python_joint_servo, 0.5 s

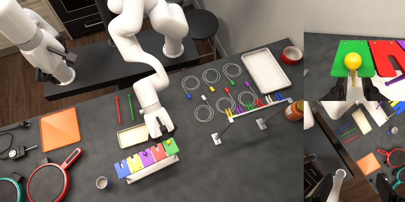R joints 58 -25 -20 99 -5 99 -22, 361 -154 412, 4 10 -99, 86 -50 -2, 89. L joints -88 -46 114 131 30 -15 28, 634 137 124, 85 15 -50, 18 -98 0, 32. Camera 822 96 1015, -40 3 -92, 24 97 -8
right.servo_j([1.004, -0.431, -0.351, 1.733, -0.090, 1.722, -0.384])
right.gripper.move(0.089)
left.servo_j([-1.539, -0.809, 1.985, 2.290, 0.528, -0.254, 0.491])
left.gripper.move(0.032)

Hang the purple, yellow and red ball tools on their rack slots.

right.servo_j([1.004, -0.430, -0.351, 1.732, -0.090, 1.722, -0.384])
left.servo_j([-1.542, -0.811, 1.984, 2.287, 0.527, -0.249, 0.490])
left.gripper.move(0.000)
